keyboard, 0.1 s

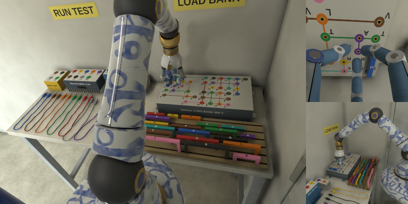R 0 548 721, -2 100 5, -73 -5 68, 18, tips 0 -20 146, 13 8 146, -14 8 145. Base. Camera 645, -12 67 73, 99 17 0

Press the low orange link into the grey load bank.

> d8 s20 i1 e7 z3
